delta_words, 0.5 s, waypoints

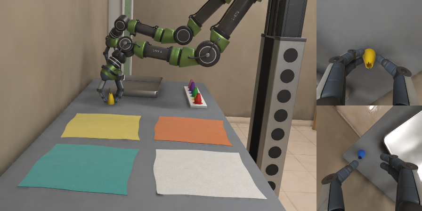R -252 289 1842, 0 100 -1, 82 -1 -57, 50, tips 0 -34 145, 12 33 146, -12 33 146. L -190 371 1341, 0 100 1, -87 0 -50, 25, tips 0 23 145, 12 -19 147, -12 -20 147. Base. Camera 397, 1 28 96, 100 -5 0

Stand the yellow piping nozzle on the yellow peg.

R right 0t500500500i500499500m500499500 L right 5 up 45 away 1 tipaway 0 close 15t500497500i500502499m500502499 B500500500
